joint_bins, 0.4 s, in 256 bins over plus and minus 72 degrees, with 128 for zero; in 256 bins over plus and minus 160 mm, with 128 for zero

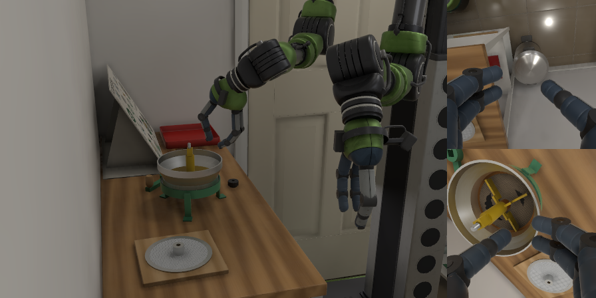R joints -52 27 67 -56 -89 -95, 522 142 187, 23 -15 -96, -80 54 -27, 20, tips 0 -19 145, 12 19 146, -12 18 146. L joints 47 9 101 -21 -75 -148, 387 610 208, 0 0 -100, 17 98 0, 39, tips 0 29 146, 12 -28 147, -12 -27 147. Torso joints 774. Base. Camera 737 1267 569, -19 -92 -34, -98 20 -1

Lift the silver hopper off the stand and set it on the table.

127 130 120 127 129 134 36 128 128 128 128 127 128 128 129 128 128 128 128 128 128 128 81 128 128 128 128 128 128 128 128 128 128 128 128 128
